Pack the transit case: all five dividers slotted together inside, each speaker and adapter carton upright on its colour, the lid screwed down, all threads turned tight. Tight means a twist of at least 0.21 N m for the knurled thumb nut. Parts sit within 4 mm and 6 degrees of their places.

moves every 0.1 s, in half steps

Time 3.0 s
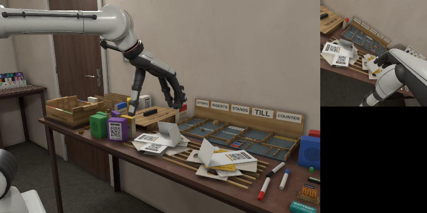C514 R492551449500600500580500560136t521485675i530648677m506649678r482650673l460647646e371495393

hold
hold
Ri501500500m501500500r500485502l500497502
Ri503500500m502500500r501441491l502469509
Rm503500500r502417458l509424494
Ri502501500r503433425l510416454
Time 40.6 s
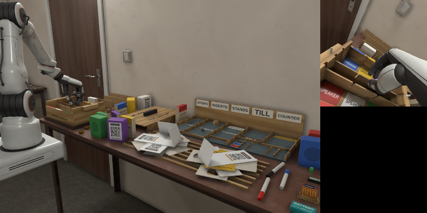C514 R360588630503600507567492574012t521550677i533583678m509583677r486558589l469556581e349470511

Rr500499506l501498504
Rr500500503l501500502
Rr500500502l501500502
hold
hold
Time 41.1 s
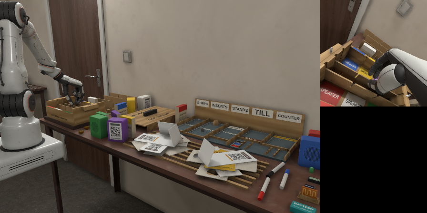C514 R360588630503600507567492574013t521550676i533583678m509584678r486557593l470555584e349470511

R502486500t500498500i500502500m500501500
R504466504
R518456522502500498500
R538462546504500496500
R554478566506498494500
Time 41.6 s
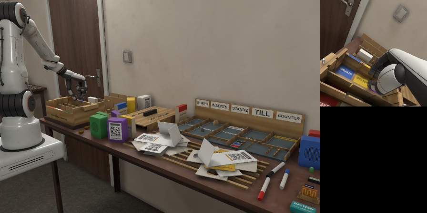C514 R366580637505599509566490574016t521548677i533585678m509585678r486557594l470555584e349470512

R562490578508498492500
R564498582508500492500
R564500582510500492500
R564498582510500492500
R564498580510500492500
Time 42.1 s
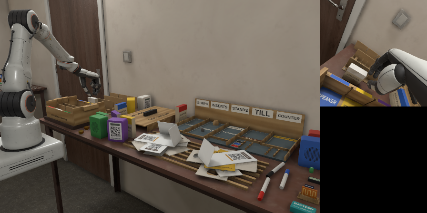C514 R383580661511598514565482574016t521548676i533585678m509585678r486557594l470555584e352475529

R566498582512500492500
R564498582512498492500
R562496582510498490500
R564496582510500490500
R562498582512500492500
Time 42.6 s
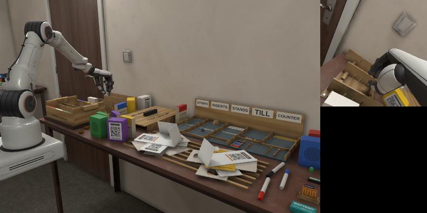C514 R401580684518596521563472573016t521548676i533585678m509585678r486557594l470555584e358485547

R562498580512500492500
R564496584512500490500
R566496584512498490500
R562502580510498492500
R558508574510500492500
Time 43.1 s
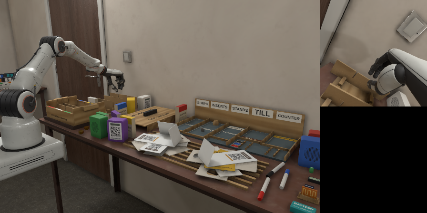C514 R418581707524593527560464572016t521548676i533585678m509585678r486557594l470555584e365502563

R542518554510500494500
R522528528508500496500
R506522508
R500510502
R500500500
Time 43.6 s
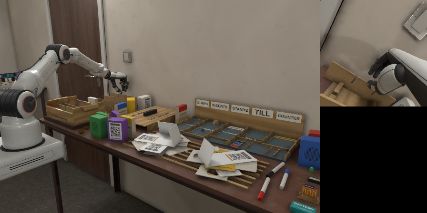C514 R423586713526592531559460570016t521548676i533585678m509585678r486557594l470556584e368511569

R500498498
hold
R500508498
R500526498
R500540498500498498500
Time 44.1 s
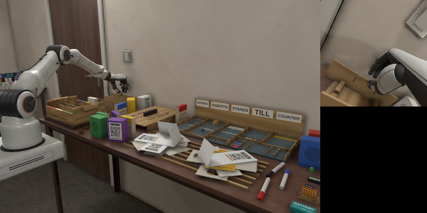C514 R423590713526591531559460570016t521548676i533585678m509585678r486557594l470556584e368512570

R500542496
R500526496
R500508498
R500498498
hold
Rt501501500m500499500
R500498496t501505500i500495500m500494500
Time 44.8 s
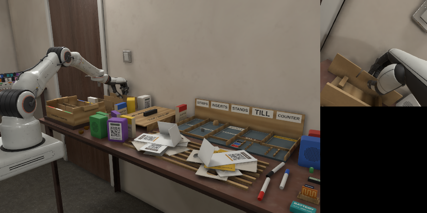C514 R423596713526591531558459571016t521548676i533585678m509585678r486557594l470556584e369515571

R500500496
Rt500504500i500495500m500494499
Rt500504500i500495500m500494499
R500498498t500504500i500495500m500494500
Rt500499500i500494500m499500500
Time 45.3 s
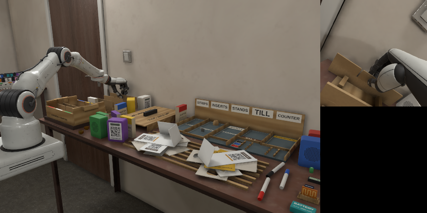C514 R423596713526591531558459571003t522553677i534578678m510577679r486557594l470556584e369515571

Rt500505498i500498499m499498498
Rt501513496i499496498m499494497r500500497l500501497
Rt502521493i498493497m499491496r500500496l501500496
Rt502520493i498492496m499490495r500500496l501501496
Ri498491496r500500496l501501496
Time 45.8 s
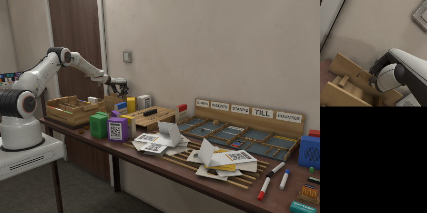C514 R423596713526591531558459571000t521555676i534576678m508576678r486557590l470556581e369515571

R502484496m500490495r500500496
R502464496r500501496l500501497
R500438496r500501496l500501497
R496416494500502502500
R488404484r499501496l500501497
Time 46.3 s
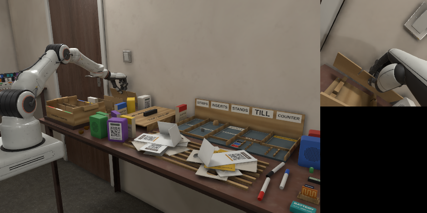C514 R422584713526591531559459570000t522555676i534576677m509575677r486558584l470558575e368510569

R480404470498500502500
R470410456496500502500
R460424442494500504500t502519493r500502498l500501499
R450444430492500506500
R444460422492500506500
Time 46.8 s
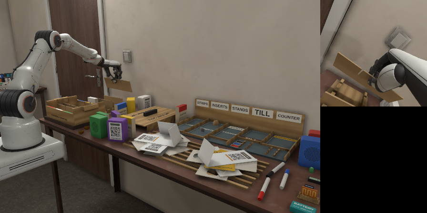C514 R413563700524593528560463571000t522555676i534576677m509575677r486560580l469560573e363493555

R440478418492500506500
R440492416490500508500
R440498416490500508500
R440498416490500508500
R438500414490500508500
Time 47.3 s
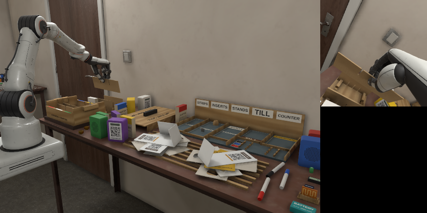C514 R397560678518596523561471573000t522555676i534576677m509575677r486560580l469560573e356479537

R438500414490500508500
R438502414490500508500
R438500414490500508500
R438500416490500508500
R440500416488500508500
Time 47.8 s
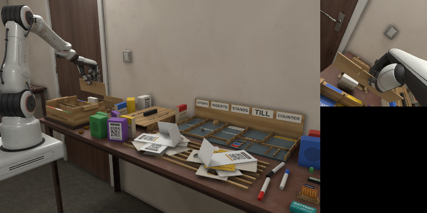C514 R380560655513598517563479575000t522555676i534576677m509575677r486560580l469560573e351471518

R442502418488500506500
R444500422490500506500
R458508442492500506500
R476518464
R490520482
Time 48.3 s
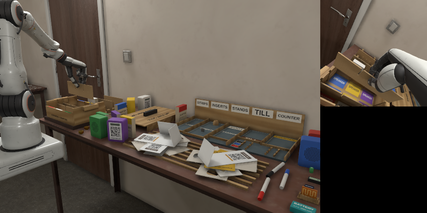C514 R367562638509599511564486576000t522555676i534576677m509575677r486560580l469560573e350469505

hold
R500502496498500502500
Rt501520493m499492497r499501499
hold
R502500498500498502500
